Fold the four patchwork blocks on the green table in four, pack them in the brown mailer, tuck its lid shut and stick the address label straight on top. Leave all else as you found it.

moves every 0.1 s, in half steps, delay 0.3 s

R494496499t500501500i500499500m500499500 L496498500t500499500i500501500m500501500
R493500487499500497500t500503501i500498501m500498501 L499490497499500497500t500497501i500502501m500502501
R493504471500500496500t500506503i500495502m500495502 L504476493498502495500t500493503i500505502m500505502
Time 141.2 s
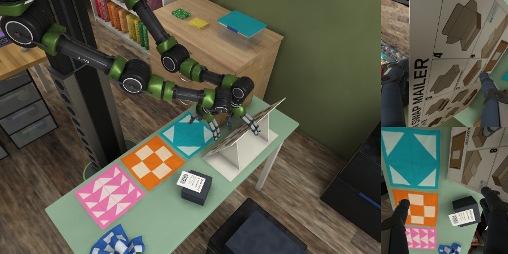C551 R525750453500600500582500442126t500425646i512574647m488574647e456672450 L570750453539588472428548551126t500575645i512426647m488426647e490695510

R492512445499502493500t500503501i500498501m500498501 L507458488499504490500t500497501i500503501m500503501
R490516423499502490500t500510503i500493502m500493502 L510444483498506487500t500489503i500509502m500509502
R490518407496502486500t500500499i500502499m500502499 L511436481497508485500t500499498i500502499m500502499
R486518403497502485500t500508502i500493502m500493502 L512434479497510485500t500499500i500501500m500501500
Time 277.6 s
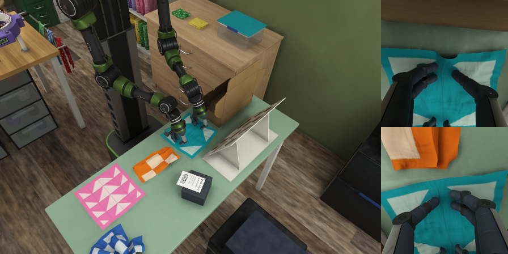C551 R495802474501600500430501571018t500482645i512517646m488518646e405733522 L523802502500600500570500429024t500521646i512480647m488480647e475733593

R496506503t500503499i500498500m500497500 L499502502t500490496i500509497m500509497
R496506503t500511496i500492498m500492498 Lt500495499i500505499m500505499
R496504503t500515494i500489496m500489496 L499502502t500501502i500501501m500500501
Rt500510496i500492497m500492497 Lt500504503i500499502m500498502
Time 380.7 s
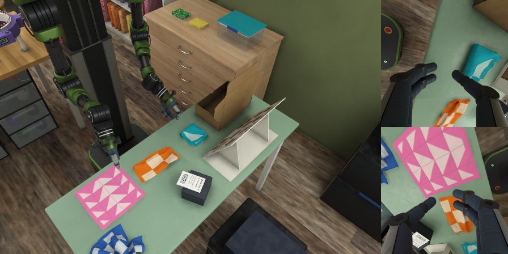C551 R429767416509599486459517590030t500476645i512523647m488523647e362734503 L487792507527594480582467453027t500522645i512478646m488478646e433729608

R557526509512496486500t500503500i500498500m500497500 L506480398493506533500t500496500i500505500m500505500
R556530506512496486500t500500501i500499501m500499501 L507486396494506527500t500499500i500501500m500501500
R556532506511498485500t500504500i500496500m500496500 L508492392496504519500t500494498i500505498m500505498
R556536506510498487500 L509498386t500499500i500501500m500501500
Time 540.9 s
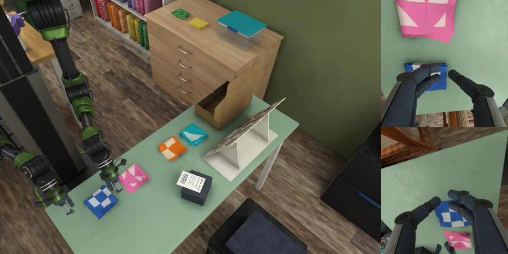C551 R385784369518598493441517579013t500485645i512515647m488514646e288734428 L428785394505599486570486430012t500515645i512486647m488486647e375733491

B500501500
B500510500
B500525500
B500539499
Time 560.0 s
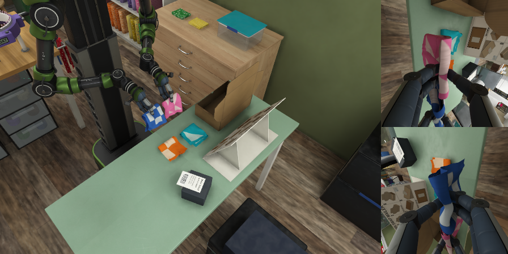C551 R462765492554576465444564552000t500493643i512509646m488509645e338728501 L485764517540576449556436448000t500510647i512493648m488494648e447719639

B499567501
B499564501
B500561501
B500557500
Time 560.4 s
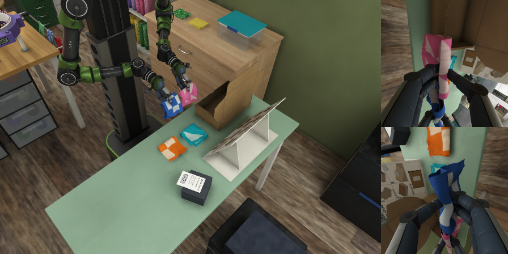C551 R484765514554576465443564552000t500493643i512509646m488509645e360728523 L507764538540576449557436448000t500510647i512493648m488494648e468719660

B500553500
B500549500
B500544501
B499539501
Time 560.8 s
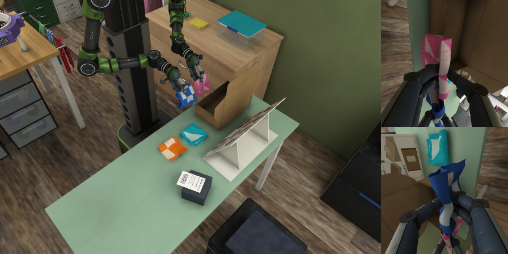C551 R503765533554576465443565551000t500493643i512509646m488509645e378728541 L525764557540576449557436448000t500510647i512493648m488494648e487719679

B499533500
B500528500
B500522500
B500516500
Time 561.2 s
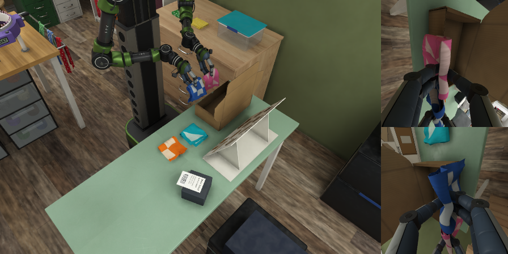C551 R516765546554576465443564551000t500493643i512509646m488509645e392728554 L539764571540576449557436449000t500510647i512493648m488494648e500719692

B500509500
hold
hold
hold
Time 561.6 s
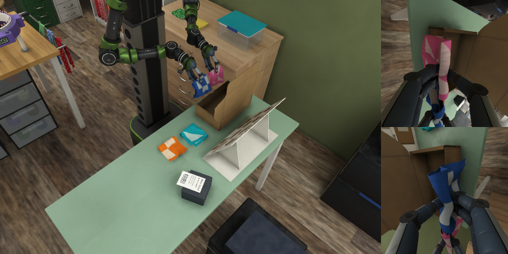C551 R523765553554576465443564551000t500493643i512509646m488509645e399728561 L546764578540576449557436449000t500510647i512493648m488494648e507719699

hold
hold
R488496489502502501500 L499494493500494504500
R470494472503506502500 L496488482500488509500
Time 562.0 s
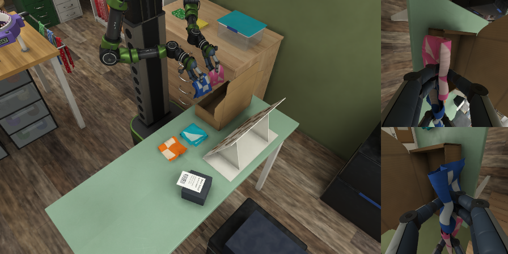C551 R523765553555576465443564551000t500493643i512509646m488509645e399728562 L546764578540576449557436448000t500510647i512493648m488494648e507719700

R447490447504512505500 L493480467501480514500
R431486431506516506500 L490476456501474519500
R420484421506518506500 L489476450502468522500
R417484419506518506500 L488476448502466524500
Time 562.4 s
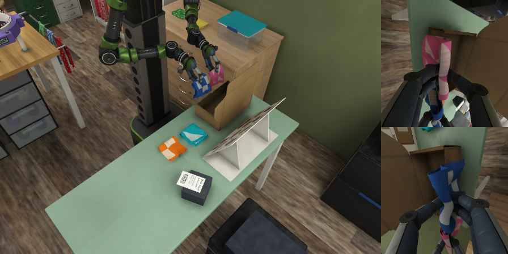C551 R522764552554577465443564552000t500493643i512509646m488509645e398727562 L546763577540577450559437450000t500510647i512493648m488494648e508719699

R417484419506518506500 L488476448502466524500
R418484422506518506500 L490478449502466524500
R430484433506514506500 L492480449502468524500
R446488449504512505500 L494482449502468524500
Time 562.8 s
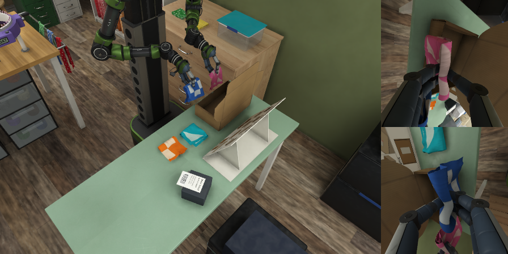C551 R510762541548579463446560559000t500493643i512509646m488509645e388723568 L545760570539581457573444460000t500510647i512493648m488494648e512726687

R467492468 L494482449502466524500
L497484448502466524500
L497488448501466523500
L500492447501466523500
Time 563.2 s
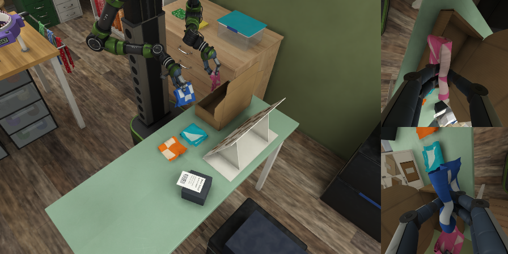C551 R499760529543582462450556566000t500493643i512509646m488509645e383719582 L543757562535587464585455474000t500510647i512493648m488494648e512731671

L500494447501468523500
L501496448502470526500
L502498446501470528500
L505498446500470530500
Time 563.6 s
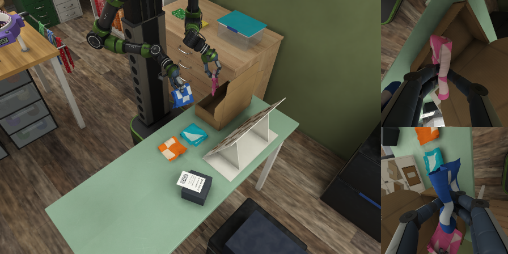C551 R497760527542583462451556567000t500493643i512509646m488509645e383718586 L543755553529591471594467491000t500510647i512493648m488494648e511734654

L506500444498472529500
L509500443497472530500
L510502446497472530500
L510504446499472531500
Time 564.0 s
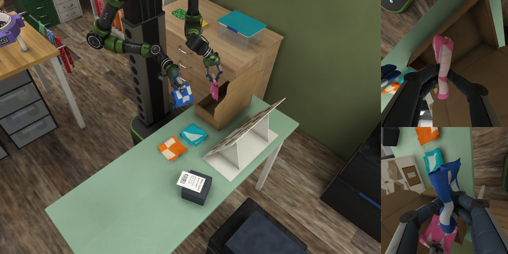C551 R497760527542583462451556567000t500493643i512509646m488509645e383718585 L543755545520595475598481507000t500510647i512493648m488494648e511734639

L509506450499472531500
L508506452498472529500
L509506459498472529500
L508508465498472529500
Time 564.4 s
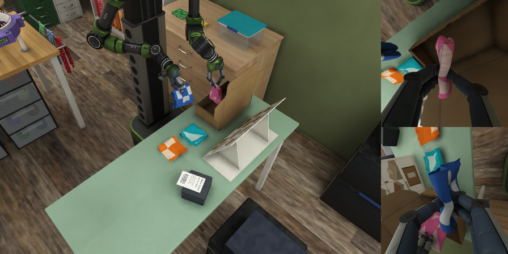C551 R497760527542583462451556567000t500493643i512509646m488509645e383718585 L544755536508597476597498522000t500509647i512493648m488494648e514731626

L508516470498470529500
L506528473499468527500
L505542475502468526500
L505554480502468526500
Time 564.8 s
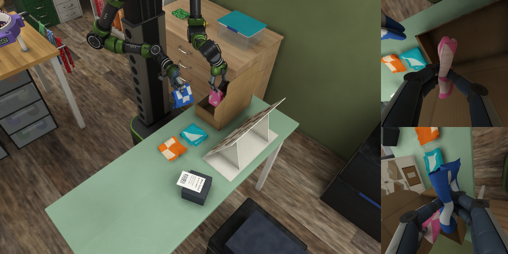C551 R497760527542583462451556567000t500493643i512509646m488509645e383718585 L545757528496597476592513537000t500509647i512493648m488494648e517728616

L504564484502468526500
L504570493502470526500
L505576498502472524500
L508580507503476523500
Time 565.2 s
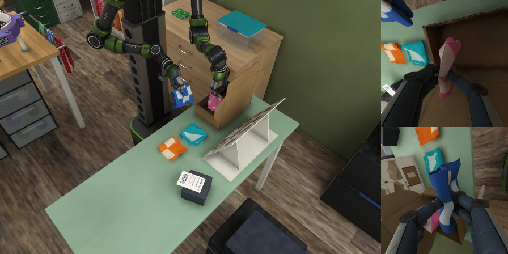C551 R497760527542583462451556567000t500493643i512509646m488509645e383718585 L546763524486596474581526552000t500509647i512493648m488494648e520726610

L517578519502484517500
L526572531500490512500
L535568540498496508500
L541564546496498507500
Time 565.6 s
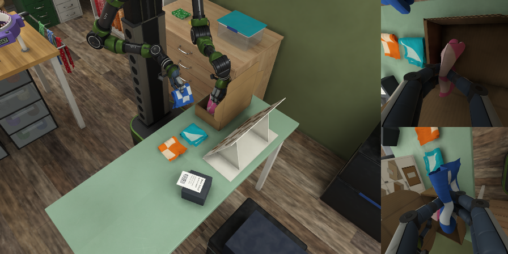C551 R497760527542583462451556567000t500493643i512509646m488509645e383718585 L546775522477593473568535564000t500509647i512493648m488494648e523725609

L543560549495500504500
L545556550495500504500
L543550549495500502500
L541544546495500502500
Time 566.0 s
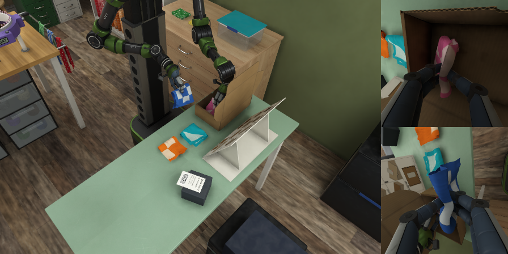C551 R497760527542583462451556567000t500493643i512509646m488509645e382718585 L551786527472592471563540567000t500509647i512493648m488494648e525726612

L535536540
L528526532497500501500
L517516523
L508508514
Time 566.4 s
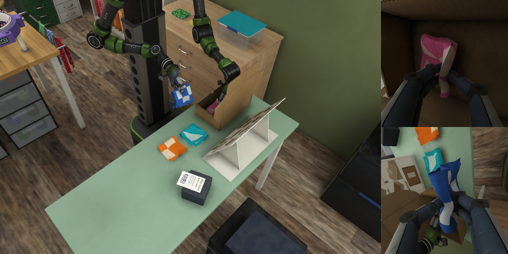C551 R497760527542583462451556567000t500493643i512509646m488509645e383718585 L558795535471590469562543566000t500509647i512493648m488494648e526728618

hold
hold
hold
hold
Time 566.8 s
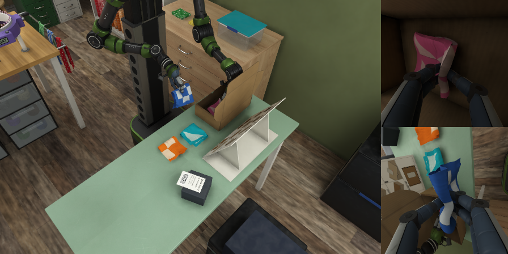C551 R497760527542583462451556567000t500493643i512509646m488509645e383718585 L562798539470590468562544565000t500509647i512493648m488494648e526729620

hold
hold
L499496502
R500498504
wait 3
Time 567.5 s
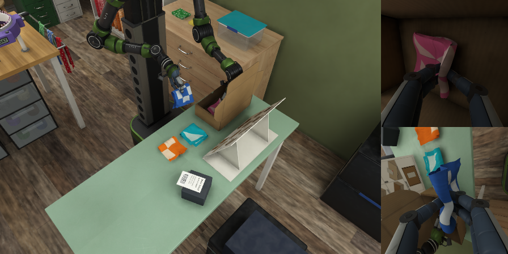C551 R497760527542583462451556567000t500493643i512509646m488509645e383718585 L562798539470590468562544565000t500509647i512493648m488494648e526729620

Lt500483492m500514494
L501500503503500499500t500487494i500509496m500510495
L503500504504500497500t500497497i500501498m500501498
L503498504505500496500t500500499i500499499m500498499
L503498506506500494500t500507499i500492499m500491499
L503498506509500491500t500503499i500495499m500495499
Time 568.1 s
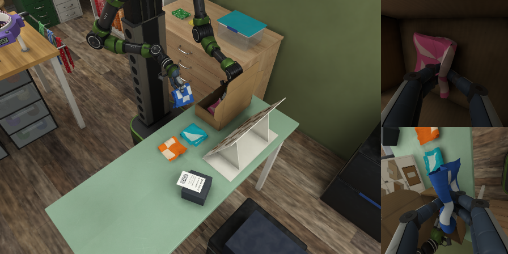C551 R497760527542583462451556567000t500493643i512509646m488509645e382718585 L562798539470590468562543566000t500509647i512493648m488494648e526729620

L507498508510500490500t500509500i500491500m500490500
L508498511511500488500t500503500i500496500m500496500
L514498519514500487500t500505500i500495500m500495500
L522496526514500487500t500503500i500496500m500497500
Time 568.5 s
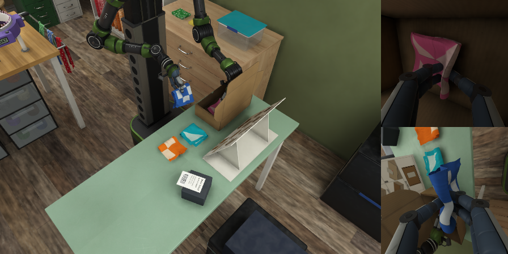C551 R497760527542583462451556567000t500493643i512509646m488509645e382718585 L563798540473592471563539567008t500513645i512488646m488488647e526729620

L526496528513500489500i500497500
R499500502 L524492527510500490500t500501500i500499500m500499500
L518468521508502490500t500499500
L512440516505502491500t500499500
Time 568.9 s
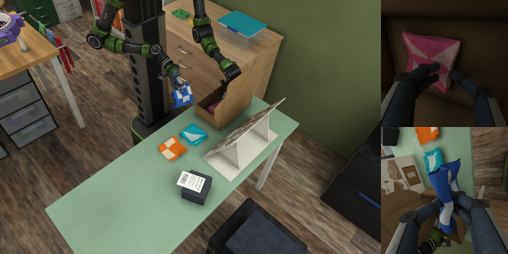C551 R497760527542583462451556567000t500493643i512509646m488509645e382718585 L565798542479595478565530569019t500519645i512483646m488483647e526728619

L503416511499508493500t500496499i500502499m500503499
L495406509492516493500t500498500i500503500m500502500
L487402507485522494500t500497499i500502500m500503500
L483406506482522495500t500493498i500505499m500506499
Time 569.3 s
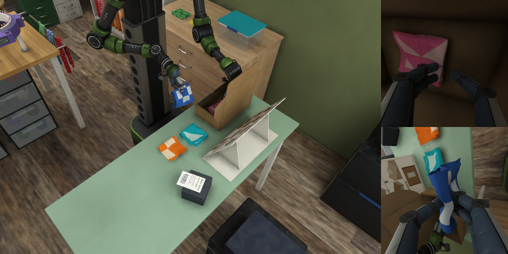C551 R497760527542583462451556567000t500493643i512509646m488509645e382718585 L568794546484597483567523570021t500519645i512481646m488482647e526729620

L485432506486516497500t500499500i500501500m500501500
L491462504t500502501m500499500
hold
hold
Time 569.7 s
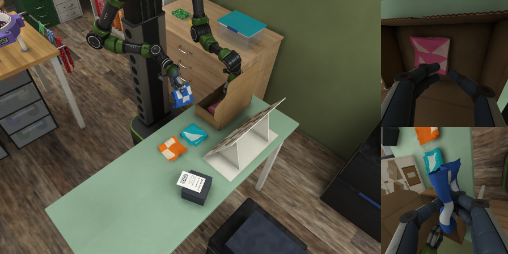C551 R497760527542583462451556567000t500493643i512509646m488509645e382718585 L567779547486597478574525562013t500515644i512484646m488485646e523730624

hold
R499498502
R506496506502502501500 L499492506499504497500
R517492510506508501500 L496480516498510495500
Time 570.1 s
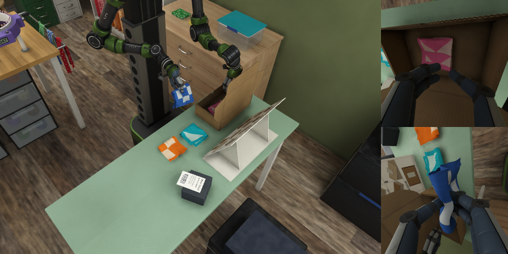C551 R497760527542583462451556567000t500493643i512509646m488509645e382718585 L566774547486596476577526558015t500517645i512485646m488484646e522731626

R537488516512514502500 L497466530500518488500
R556482522520522502500 L499452547500526484500
R569480527525526505500 L503446561500532479500
R575480530527528506500 L507448573501536478500
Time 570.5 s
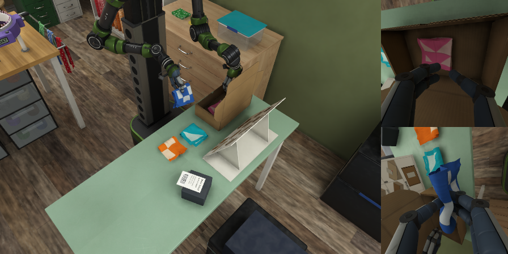C551 R498760528541583462451555568000t500493643i512509646m488509645e383719584 L566774547486596476578526557015t500517645i512485646m488484646e522731627

R576480531527528506500 L516456578500536475500t500498499i500501500m500501500
R578484532528530504500 L525468583500536475500t500495498i500503499m500504499
R577486529528530504500 L532480587498536474500t500498500i500501500m500501500
R577490527528530504500 L538490592498534474500t500496499i500503499m500503499
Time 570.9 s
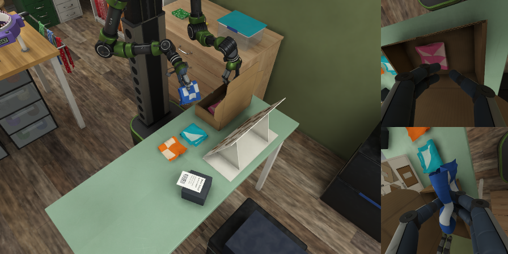C551 R507757531535588467460546579000t500493643i512509646m488509645e396726575 L566766555492597477588517544015t500517645i512485646m488484646e518733634

R576494524529530502500 L547496600497532473500t500501500i500500501m500500501
R577496522527530501500 L555498606497530473500t500502501i500499501m500499501
R575498521528532499500 L561498612497530473500
R574498519526532498500 L564498611496528475500
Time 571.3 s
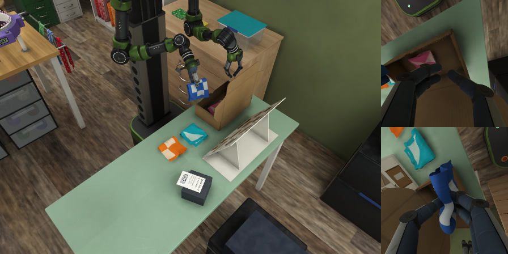C551 R519755536528593476473532591000t500493643i512509646m488509645e416733571 L571762569501597478597505525010t500514645i512486646m488486646e512734647

R575498517526532498500 L560498602497524477500
R575498517526530498500 L552498587497520480500
R575498517526530498500 L538498563499514486500
R574498516528530499500 L522498538
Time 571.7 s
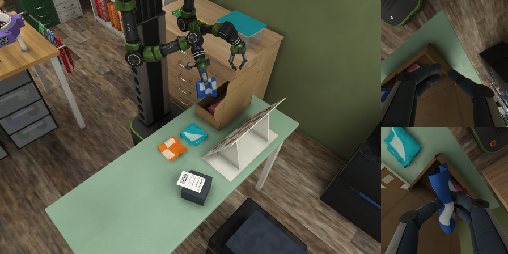C551 R532755539525596485489518598000t500494643i512509646m488509645e435734570 L581762586510596475599492509013t500515645i512486647m488486647e501733659

R573500518528532499500
R574500519526532498500
R574500523526532498500
R577502527526532498500
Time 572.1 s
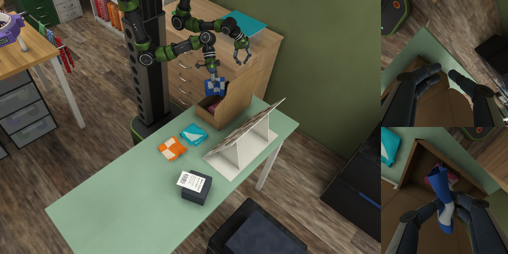C551 R544755542524597495506503600000t500494643i512509646m488509645e451732569 L589762597516595472599483500013t500515645i512486647m488486647e493732661

R579506530526532498500
R583510532525532500500
R578516532523532499500
R569520532523532499500
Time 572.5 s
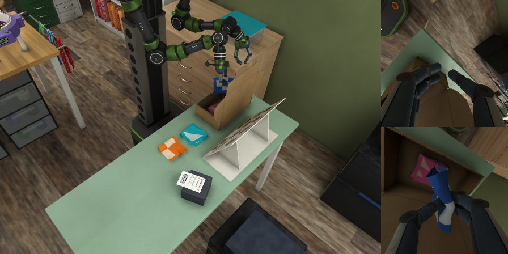C551 R556756546524597505523489597000t500494643i512509646m488509645e466728567 L589762598516595472599483499013t500515645i512486647m488486647e493732661

R556532527523530499500
R545550523520528502500
R531568518517526503500
R519584511516524504500
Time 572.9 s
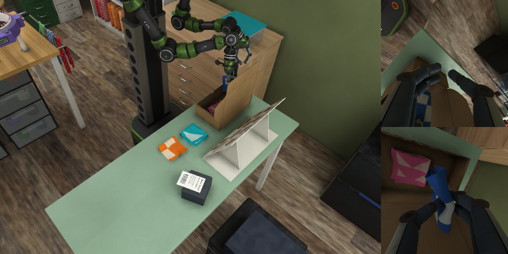C551 R569758551526596514540477589000t500494643i512509646m488509645e478722566 L589762598516595472599483499013t500515645i512486647m488486647e493732661

R509590505518524505500
R499590497523524508500
R487582486522522505500
R471574470517514503500
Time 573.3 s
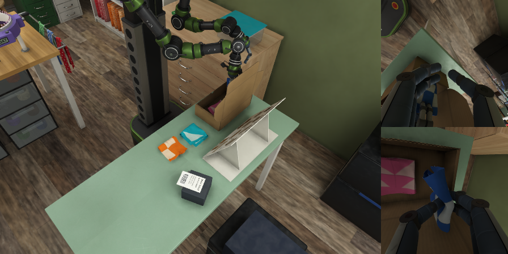C551 R576768554527594520553469579000t500494643i512509646m488509645e485719565 L589762598516595472599483499013t500515645i512486647m488486647e493732661

R457564458511506497500
R446556449507502495500
R445548446506500494500
R447544447506500494500
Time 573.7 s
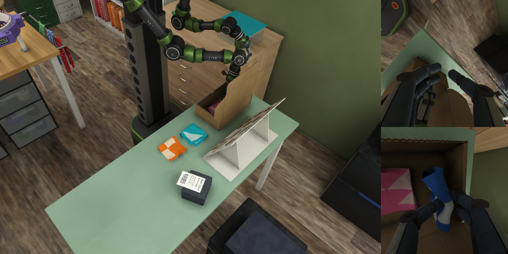C551 R575782553526593527563462568000t500494643i512509646m488509645e486717562 L589762598516595472599483499013t500515645i512486647m488486647e493732661

R455538454
R461530462
R472522473501500498500
hold
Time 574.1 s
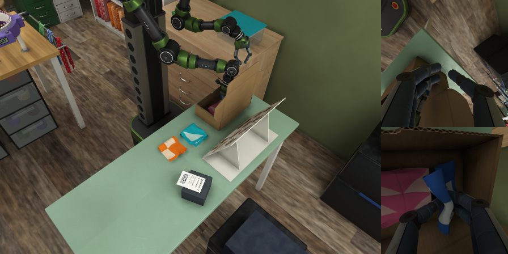C551 R567790545529591531562458566000t500494643i512509646m488509645e479722559 L589762598516595472599483499013t500515645i512486647m488486647e493732661

hold
hold
hold
hold
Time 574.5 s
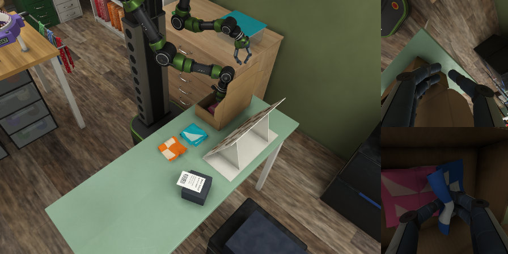C551 R563795540530590532562456566000t500494643i512509646m488509645e475724558 L589762598516595472599483499013t500515645i512486647m488486647e493732661

R497498501
hold
L496500500
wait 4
R497498498499500502500t500507497i500494497m500494498
R497498498496500503500t500504499i500496499m500496499
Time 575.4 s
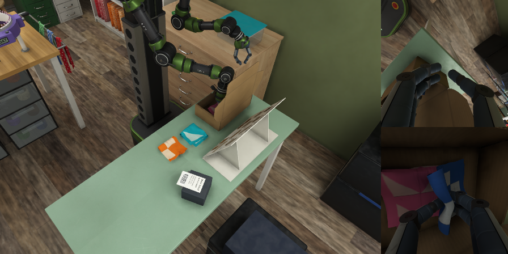C551 R562795540530590532562457566000t500494643i512509646m488509645e474724558 L589762598516595472599483499013t500515645i512486647m488486647e493731661

R495498497495500504500t500496501i500502500m500502500
R495498497494500506500t500491502i500506501m500506501
R493498496491500509500t500491502m500506501
R492498493490500510500t500490501i500508501m500509501
R488498489487500511500t500495500i500504500m500505500
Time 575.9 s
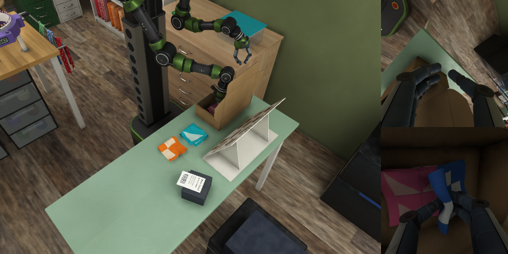C551 R562795539528591530562459566001t500492644i512510646m488509645e475724558 L589762598516595472599483499013t500515645i512486647m488486647e493731661

R481496480486500513500t500495500i500505500m500505500
R472496473486500513500m500503500
R468496471487500511500
R468492471490500510500t500500501i500500501m500500501
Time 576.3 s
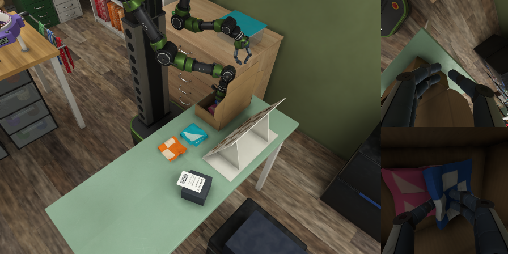C551 R561795538523594525564466568019t500482645i512517647m488517646e476723558 L589762598516595472599483499013t500515645i512486647m488486647e493731661

R476470477491500509500t500501500i500499500m500499500
R483442486492498507500i500499500m500499500
R489420496491492500500t500502500i500498500m500498500
R490410501493484492500t500501500i500499500m500499500
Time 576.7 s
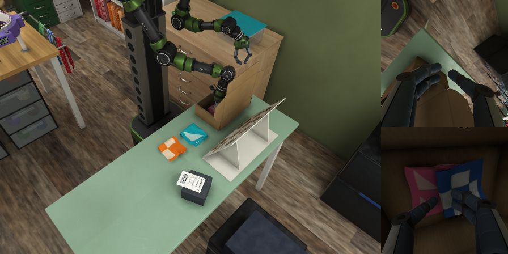C551 R556794533517597519566475571023t500479646i512520647m488519647e476723558 L589762598516595472599483499013t500515645i512486647m488486647e493731661

R487406507494480485500t500504499i500496499m500497499
R486410508496478482500t500501500i500499500m500499500
R487434507496482486500t500505499i500496499m500496499
Rt500508497i500494498m500494498
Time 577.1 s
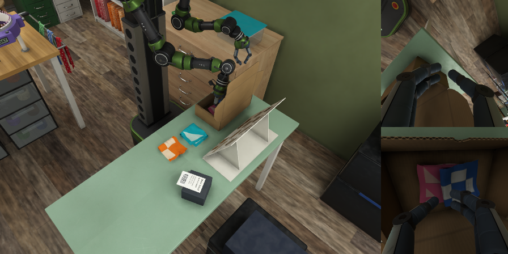C551 R555782532517597515562477575020t500481646i512518647m488518647e473724559 L589762598516595472599483499013t500515645i512486647m488486647e493731661

R496486503499496497500t500499500i500499500m500499500 L498498499
Rt500497501i500502501
Ri500503501m500503501
hold
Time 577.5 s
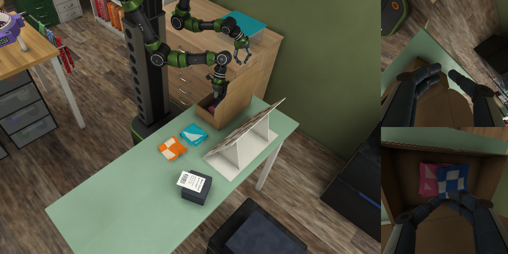C551 R553772533523596515554475580009t500487644i512513646m488513645e468727561 L589762598516595472599483499013t500515645i512486647m488486647e493731661

R492494502500496500500 L494498499500502500500
R485488503500488500500 L488498493503506499500
R475480504500478500500 L478498486504512497500
R465474506500468500500 L470498476505518498500
R458470506501462498500i500499500m500499500 L464498471505522498500
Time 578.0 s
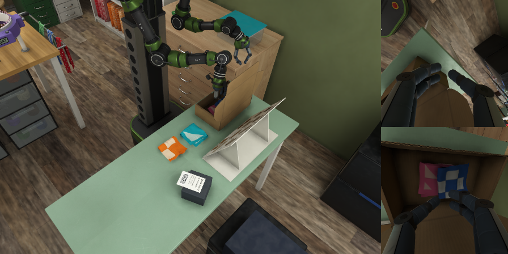C551 R553772533523596515554475581016t500483645i512516647m488516646e467727561 L589762597516595472599483499013t500515645i512486647m488486647e493732661

R454468504501458498500 L460498469507524499500
R455472502500456500500 L459498466508524498500
R458478502500456500500 L458498465508524498500
R461486501496456500500t500501500 L459498463508524498500
